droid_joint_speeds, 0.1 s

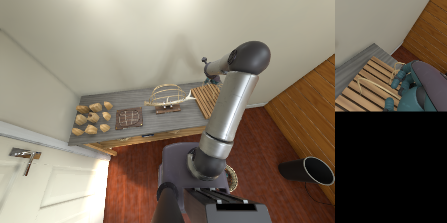R joints 18 45 10 88 119 -31 -71, 650 -170 215, 18 14 -97, 39 -92 -6, 9, tips 18 30 106, 18 64 108, 6 43 74, -10 40 66, -22 39 59. Torso joints 796. Base. Head 0 60. Camera 9 153 865, 50 0 -87, 0 -100 0

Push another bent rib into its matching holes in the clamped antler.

[-0.09, 0.11, -0.21, 0.00, -0.20, 0.10, 0.43, 0.91, 0.000, 0.000, 0.000, 0.000, 0.000, 0.000, 0.000, 0.000, 0.000, 0.000, 0.000, 0.000, 0.000, 0.000, 0.000, 0.000, 0.000, 0.000, 0.00, 0.00, 0.00]
